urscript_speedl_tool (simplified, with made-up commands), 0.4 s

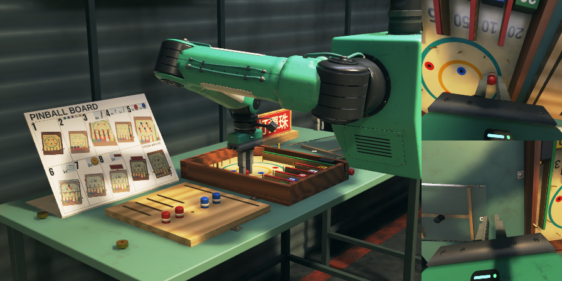R 359 420 1922, 0 100 0, -68 0 -73, 14. L 94 493 1657, 0 100 0, -68 0 -73, 20. Base. Camera 519, -1 23 97, 100 2 0

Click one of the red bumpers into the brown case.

right: speedl(in_tool([0.001, 0.000, -0.001, 0.00, 0.00, 0.00]), a=5)
right: rq_move(222)
left: speedl(in_tool([0.001, 0.000, -0.001, 0.00, -0.02, 0.00]), a=5)
left: rq_move(180)
set_base([0.000, 0.000, 0.000])
